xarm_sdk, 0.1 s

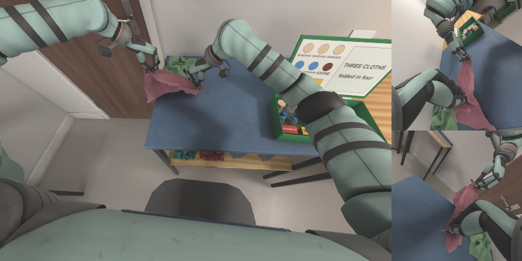R 522 49 972, 0 0 -100, 15 99 0, 0, tips 11 34 105, 18 38 104, 3 42 106. L 538 212 1020, 0 0 -100, -41 91 0, 0, tips 12 -31 105, 18 -41 105, 4 -42 106. Base. Head 6 54. Camera 134 8 1340, 46 6 -89, 10 -99 -1
right.set_servo_cartesian([522.2, 48.8, 971.7, 180.0, 0.0, 171.1])
right.set_gripper_position(0)
right.move_thumb(10.9, 34.3, 105.0)
right.move_index(17.8, 38.5, 104.3)
right.move_middle(2.7, 42.1, 105.8)
left.set_servo_cartesian([537.8, 211.6, 1019.5, -180.0, 0.2, -155.5])
left.set_gripper_position(0)
left.move_thumb(11.9, -31.4, 104.8)
left.move_index(17.8, -41.4, 105.2)
left.move_middle(4.2, -42.0, 105.9)
base.move(0.0, 0.0, 0.0)
head.move(5.8, 54.4)

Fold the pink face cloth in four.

right.set_servo_cartesian([524.2, 46.0, 975.1, 180.0, 0.1, 170.7])
right.move_thumb(17.0, 66.0, 88.5)
right.move_index(14.9, 20.4, 94.3)
right.move_middle(4.4, 31.1, 99.9)
left.set_servo_cartesian([538.3, 210.5, 1020.8, -180.0, 0.2, -155.5])
left.move_thumb(16.9, -62.9, 88.9)
left.move_index(15.4, -21.5, 94.2)
left.move_middle(4.2, -30.3, 99.1)
